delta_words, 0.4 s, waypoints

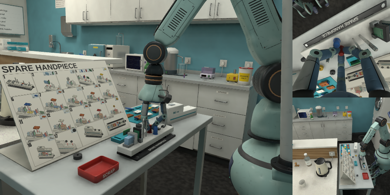R 25 271 766, -3 100 -4, -100 -3 -1, 9, tips 0 -12 145, 10 7 145, -12 6 145. Base. Camera 327, 1 22 98, 100 -4 0

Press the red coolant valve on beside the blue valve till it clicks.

R up 3 tipaway 0 open 5t500498500i501501500m499501500
